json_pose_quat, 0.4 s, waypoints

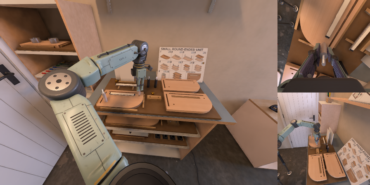R 742 50 115, 0 1 -100, 90 45 0, 20. Base. Head 5 40. Camera 241 7 488, 76 7 -64, 9 -100 0
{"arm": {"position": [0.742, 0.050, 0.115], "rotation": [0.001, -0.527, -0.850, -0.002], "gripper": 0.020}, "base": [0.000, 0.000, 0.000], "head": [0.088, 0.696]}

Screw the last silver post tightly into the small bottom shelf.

{"arm": {"position": [0.742, 0.050, 0.112], "rotation": [-0.001, -0.500, -0.866, 0.001], "gripper": 0.000}}
